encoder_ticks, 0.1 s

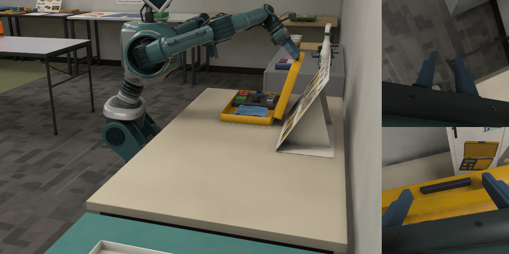R joints 111 14 -98 72 -109 81 73, 643 -75 260, 63 -16 -76, -24 -97 0, 108. L joints 129 110 -107 133 74 -103 -120, 300 475 147, 29 24 -93, 65 -76 1, 28. Torso joints 308. Base. Camera 325 -1879 598, -6 94 -35, 100 6 -1
3311,2208,939,2871,813,2974,2879,108,3514,3304,827,3562,2889,880,680,28,308,0,0,2048

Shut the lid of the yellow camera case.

3303,2208,935,2866,808,2964,2876,108,3514,3304,827,3562,2889,881,680,28,308,0,0,2048
